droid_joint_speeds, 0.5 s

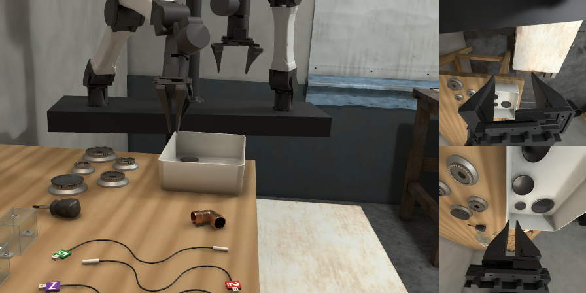R joints 29 46 57 53 107 35, 534 -68 112, 48 -7 -87, 17 99 1, 13. L joints 41 8 88 83 90 42, 252 97 210, 2 -1 -100, -2 100 -1, 75. Camera 1573 -88 384, -95 11 -29, 11 99 5

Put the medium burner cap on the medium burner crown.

[0.08, 0.44, -0.32, 0.19, -0.05, 0.35, 0.82, 0.00, 0.00, 0.00, 0.00, 0.00, 0.00, 0.00]
